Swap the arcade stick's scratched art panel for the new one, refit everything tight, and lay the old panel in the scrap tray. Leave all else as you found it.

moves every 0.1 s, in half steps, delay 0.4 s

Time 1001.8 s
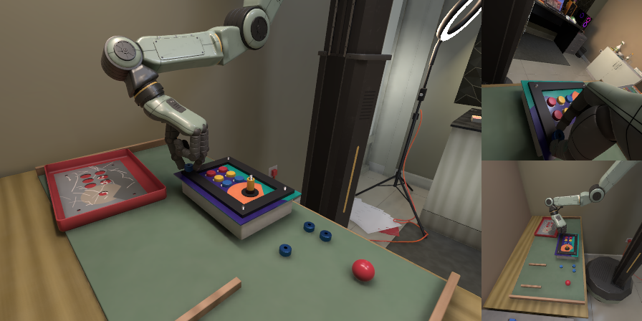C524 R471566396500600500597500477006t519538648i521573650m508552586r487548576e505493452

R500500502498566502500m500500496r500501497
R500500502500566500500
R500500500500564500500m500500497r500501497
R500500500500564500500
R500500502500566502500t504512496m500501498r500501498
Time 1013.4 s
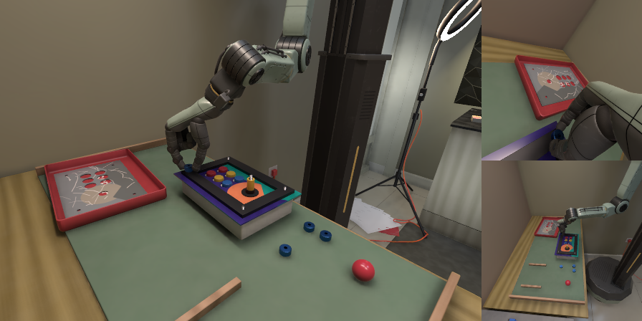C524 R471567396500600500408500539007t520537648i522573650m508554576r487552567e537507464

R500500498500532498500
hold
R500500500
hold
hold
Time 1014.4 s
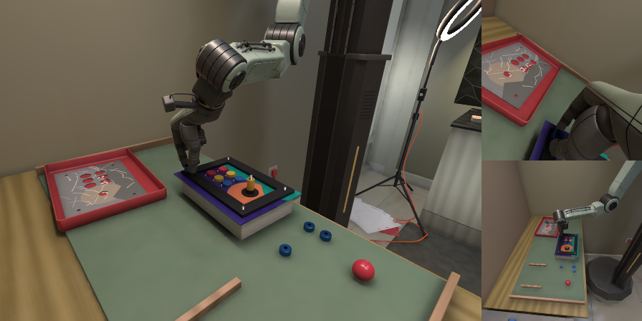C524 R471567396500600500443500582007t520538648i522573650m508554576r487552567e530501450

R500500500500458500500t500499500i500501500
R500502500500440500500t500499500
R502500500500428500500t500497500i500502500
R502500502498420500500t500497500i500503500
R500500502498420500500t500498500
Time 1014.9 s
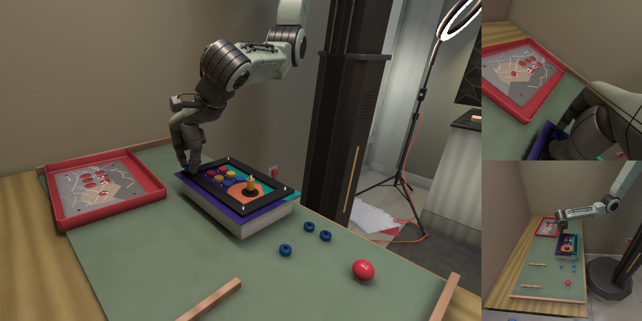C524 R471567396500600500424500565010t520536648i521575650m508554576r487552567e533503455

R500500500498428502500m500500502r500499502
R498500500498434502500i499501500m500498508r500498506
R500500500498436500500m500498509
R500500500498440500500m500499508r500499507
R500500500498446500500m500500506r500499506
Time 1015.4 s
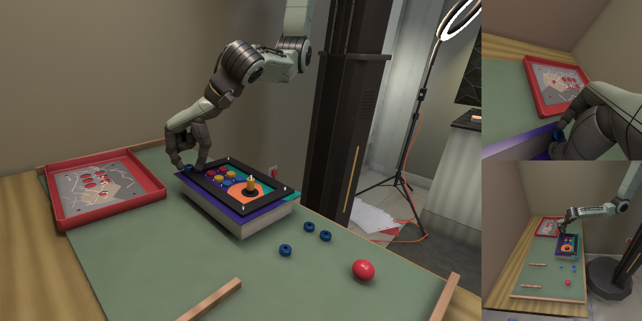C524 R471567396500600501400500505014t520533648i521578650m508554576r487552568e542509474

R500500502498448500500m500501504r500499506
R500500502498450500500m500500503
R498500500498450500500m500500502
R498500500498450500500
R500500500500450500500
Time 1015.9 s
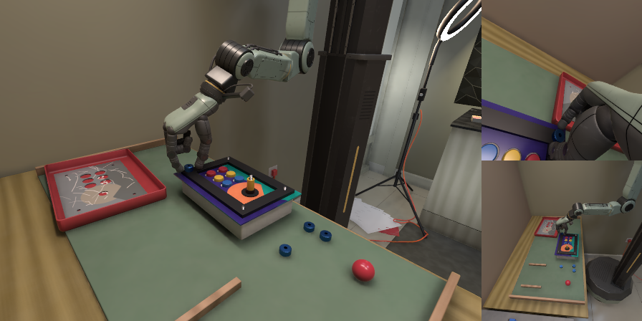C524 R471567396500600501413501451013t520533648i520579650m508552587r487549578e546510484

R500500500500450500500
R498500500500450500500
R498500500500446500500
R500500502500444498500
R500500500500444498500
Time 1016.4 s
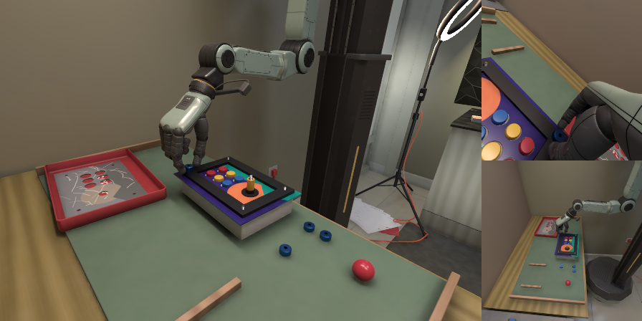C524 R471567396500600500450500413013t520533648i520579650m508552589r487549579e545510484

R500500500500442500500
R500500500500434500500
R500500500502428498500
R498500500502424498500
R498500500500418500500
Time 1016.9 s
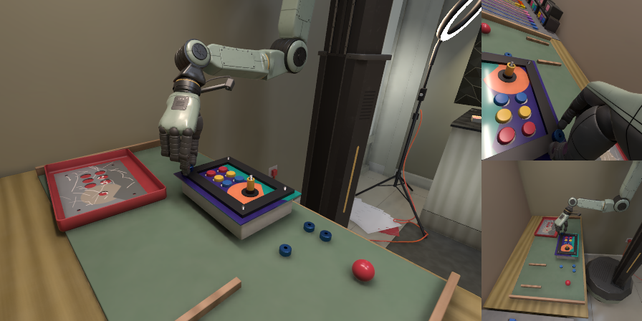C524 R471567396499600500503500400013t520533648i520579650m508552589r487549579e536509478

R500500500500414500500
R500500502502412500500
R500500500504410500500
R500500500504412500500
R500500500504424498500
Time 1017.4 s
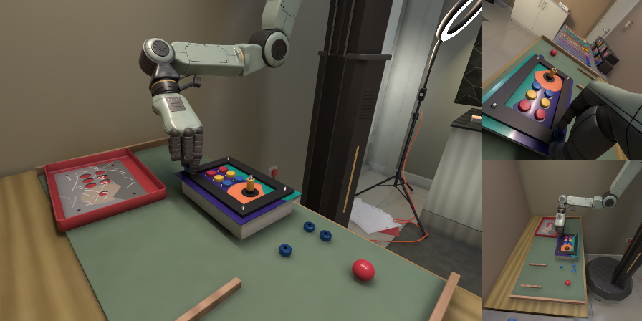C524 R471567396499600499566500425013t520533648i520579650m508552589r487549579e517502465

R500498500502446498500
R502498500502474500500
hold
hold
hold
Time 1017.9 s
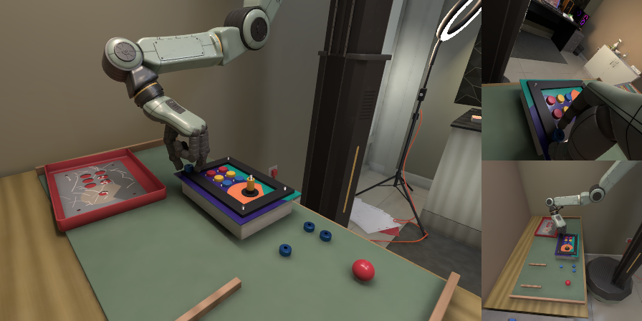C524 R471567396501600499599499489013t520533648i520579650m508552589r487549579e503491449

Rt500502500i501495499
R500500500500502500500t500504500i501494500
R500500502500504500500
R500500502500504500500t500504500i500501500
R500500502500508500500t500499500i500498499
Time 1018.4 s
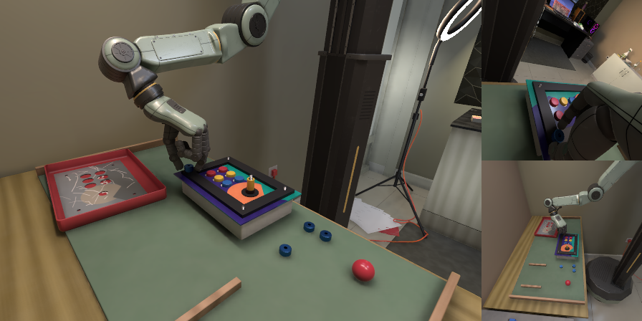C524 R471567396500600500600500491011t520534648i521577650m508552589r487549579e503490448

R500500500500514500500t500504499i501493498m500500499r500500499
R500500500500522500500t501509498i502487497m500500496r500500496
R500500500500530500500t501512497i502486496
R498500502500540500500m500500496r500500496
R498500502500550500500t502512497m500500496r500500497
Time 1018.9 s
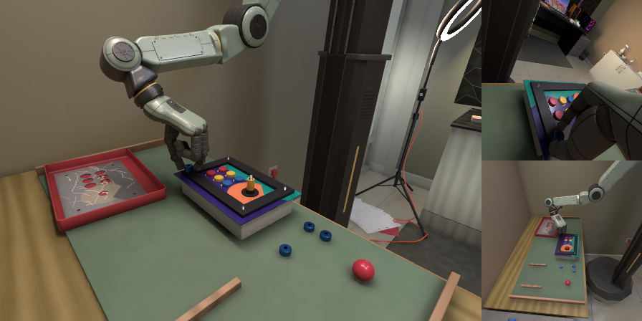C524 R471567396500600500599500484008t520536649i521574650m508552589r487549579e504491450

R498500500500558502500m500500496r500500497
R498500500500562502500m500500496r500500497
R500500502498566500500m500500496r500501497
R500500502498566500500
R498500502500566502500m500500496r500501497
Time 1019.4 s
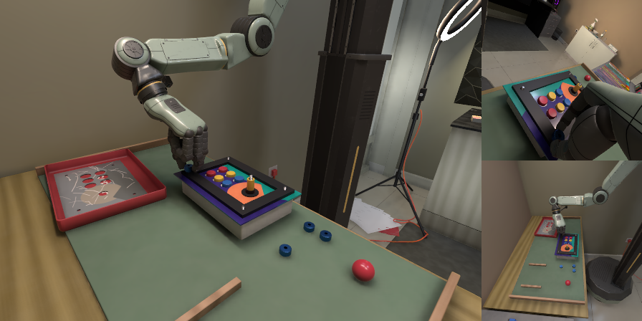C524 R471567396500600501580500440006t519538648i521573650m508552582r487549573e511498459

R500500502500566502500
R500500502500566502500
R500500502500566502500t504511497m500502499r500501498
R500500502498566502500
R500500502498566502500
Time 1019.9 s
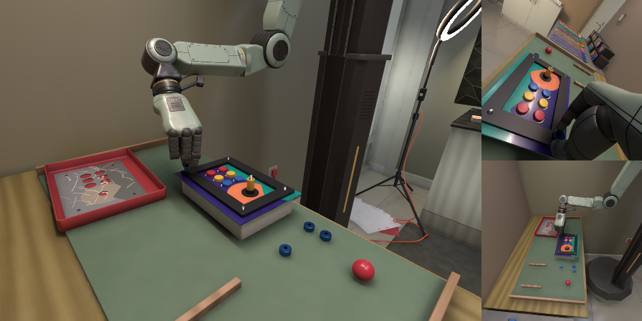C524 R471567396500600501529500404006t518538648i521573650m508552577r487550569e526506472

R500500502500562500500
R500500502500558500500
R502500502500556502500
R502500502500554502500
R502500502502550502500
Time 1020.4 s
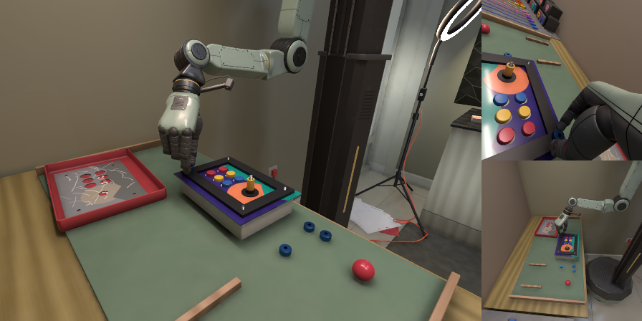C524 R471567396501600500473500404007t520538648i521573650m508554576r487551567e540509481

R502500502502550502500
R500500500500550502500
R500500500500550500500
R502500502502550500500
R502500500502552502500
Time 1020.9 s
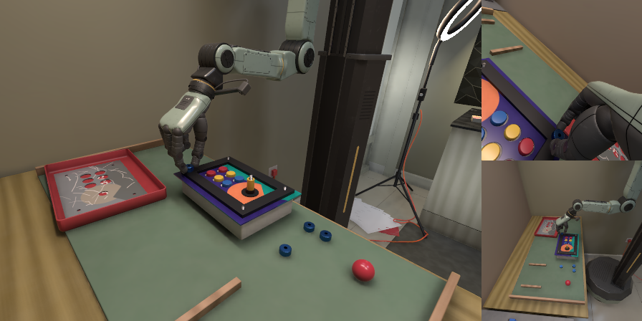C524 R471567396500600500430500429007t520538648i521573650m508554576r487551567e546510485

R502500500502556500500
R502500500502558500500
R502500500502562500500
R502500500502566500500
R500500500502566500500
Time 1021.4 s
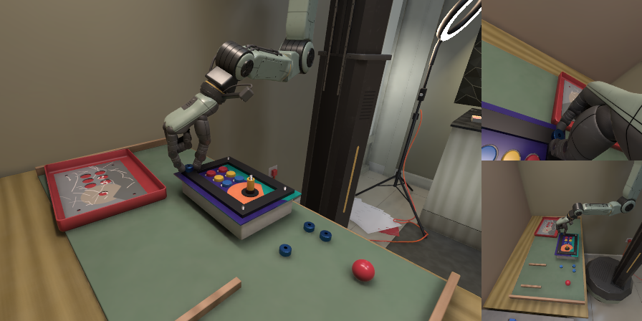C524 R471567396500600499404500472007t520538648i521573650m508554576r487551567e545510482

R500500500502566500500
R502500500502566498500
R502500498502566498500
R500500498502566498500
R500498500502558498500
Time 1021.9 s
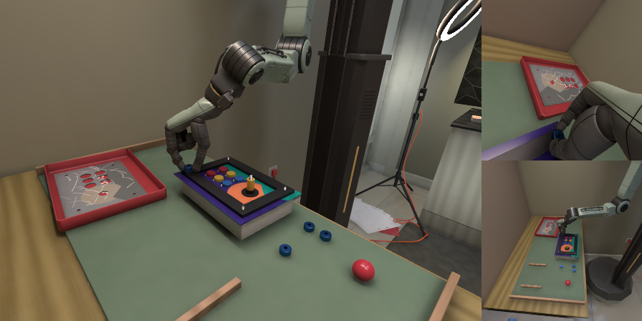C524 R471567396499600499408500539007t520538648i521573650m508554576r487551567e539508468

R500498500502546498500
R500500500502532498500
hold
R500498500500502500500
hold
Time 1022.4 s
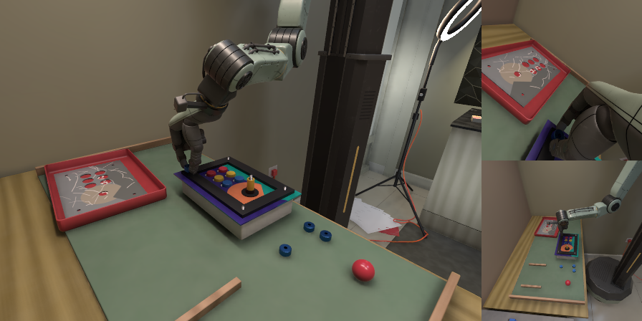C524 R471567396500600500441500581007t520538648i521573650m508554576r487551567e531502452

hold
R500500500500498500500t501506499i501493499
R500500500500496500500t499500500i500499500
R500500500500488500500t500499500i500501500
R502500500500478498500
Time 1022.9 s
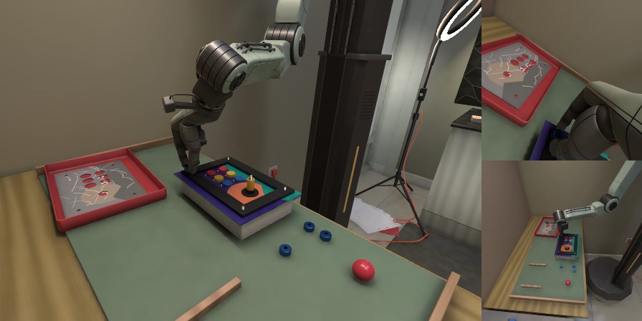C524 R471567396500600500443500582007t520538648i521573650m508554576r487551567e530501450

R502500500500458498500t501499500i500501500
R500500500500440500500t500499500
R500500500498428502500t500497500i500502500
R500500500498420500500i500502499
R500500502500420500500t500499500
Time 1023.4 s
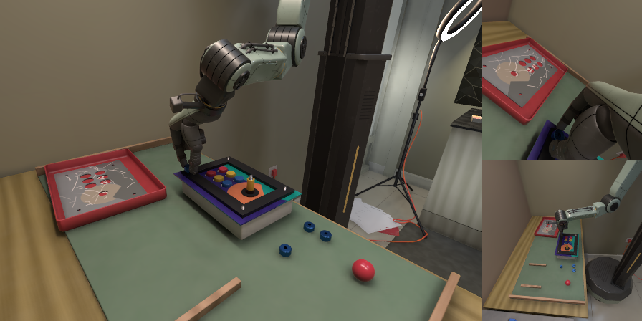C524 R471567396501600500428500570010t520536649i521575650m508554576r487551567e533503455

R500500502498428502500i500502500m500499502r500499502
R500500500498434502500i499501500m500499506r500498506
R500500500498436500500i499501500m500500507r500498509
R500500500498440500500m500499504r500498508
R500500500498446500500m500498505r500499506
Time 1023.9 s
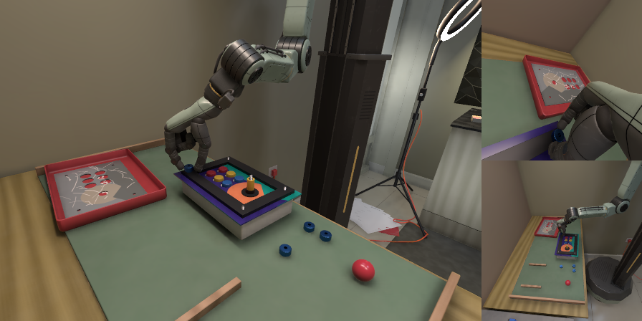C524 R471567396500600501400500505013t520534649i521577650m508554576r487551568e542509474

R500500502498450500500m499499506
R500500502498450500500m499500506r500500502
R498500500498450500500m500500503
R498500500498450500500m500501502
R500502500500450500500
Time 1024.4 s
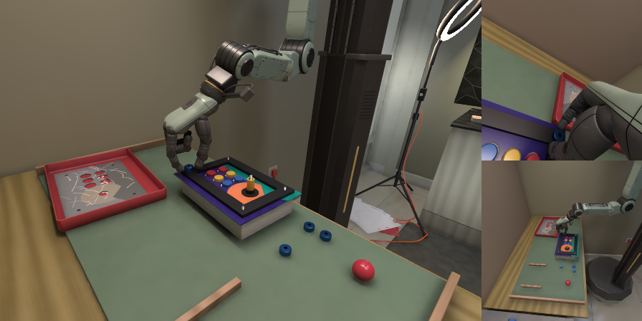C524 R471567396500600501415500447013t520534649i520579650m508552587r487548579e546510484

R500500500500450500500
R500500500500450498500
R498500500500446498500
R498500502500444500500
R500500502500444500500
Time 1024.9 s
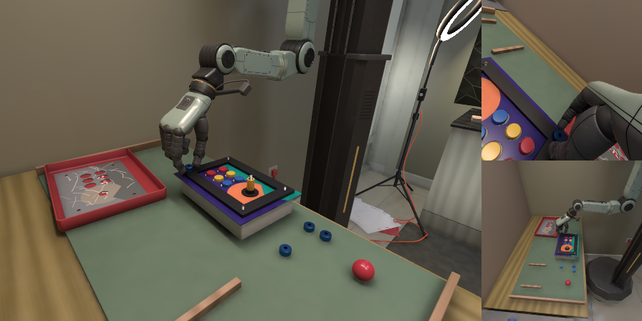C524 R471567396500600500446500416013t520534649i520579650m508553589r487548579e545510484

R500500500500442500500
R500500500500434500500
R500500500502428498500
R498500500502424498500
R498500500502418500500
